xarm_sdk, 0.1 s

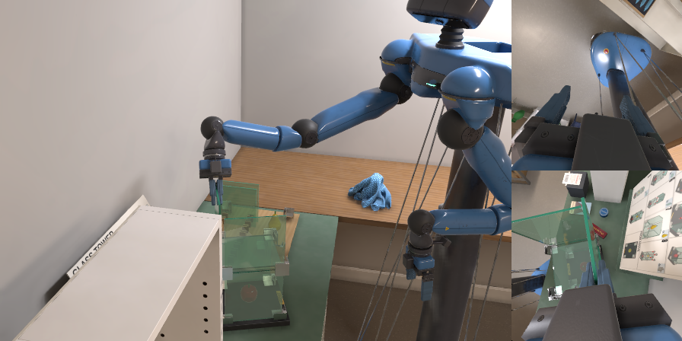R 718 57 375, -1 55 -84, 100 2 0, 9. L 118 216 137, -12 0 -99, 0 -100 0, 94. Base. Camera 790 1391 1060, -13 -91 -40, -99 13 2
right.set_servo_cartesian([717.6, 56.7, 374.8, -179.9, -33.3, 90.8])
right.set_gripper_position(83)
left.set_servo_cartesian([118.3, 216.4, 137.4, 179.9, 6.8, 0.3])
left.set_gripper_position(850)
base.move(0.0, 0.0, 0.0)

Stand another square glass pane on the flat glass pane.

right.set_servo_cartesian([717.8, 56.7, 370.7, -179.9, -33.5, 90.8])
right.set_gripper_position(2)
left.set_servo_cartesian([118.1, 216.3, 137.4, 179.9, 6.8, 0.3])
base.move(-0.1, -0.1, 0.0)
